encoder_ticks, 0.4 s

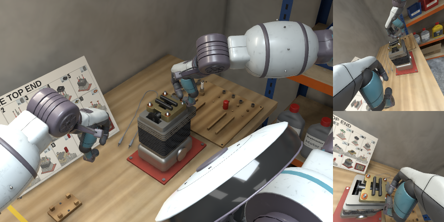R joints 21 110 32 132 80 -77 74, 598 -359 1050, 0 0 -100, 94 -34 0, 1, tips 24 41 133, 28 70 136, 9 54 81. L joints 133 39 -76 119 91 -69 23, 617 -43 1047, 1 0 -100, -49 87 0, 12, tips 24 -35 134, 26 -81 136, 9 -54 93. Torso joints 289. Base. Camera -30 322 1786, 55 -53 -65, -70 -71 -1
2292,3300,2413,3547,2961,1169,2889,1,24,41,133,28,70,136,9,54,81,3565,2492,1187,3400,3078,1259,2305,12,24,-35,134,26,-81,136,9,-54,93,289,0,0,2048

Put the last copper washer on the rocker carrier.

2291,3299,2412,3546,2959,1170,2888,0,25,44,132,28,66,134,9,54,81,3565,2492,1187,3400,3078,1259,2305,12,24,-34,134,26,-81,136,9,-54,93,289,0,0,2048
